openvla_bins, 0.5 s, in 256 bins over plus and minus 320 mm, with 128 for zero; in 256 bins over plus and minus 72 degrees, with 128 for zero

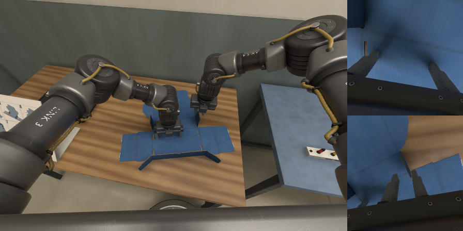R 128 -15 739, -3 46 89, 99 12 -3, 28. L -24 106 768, -1 57 82, 100 -8 6, 109. Base. Head -2 53. Camera 695, 0 -60 -80

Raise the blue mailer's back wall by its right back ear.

129 136 149 132 123 116 65 128 129 126 157 127 130 255 128 128 128 128 128
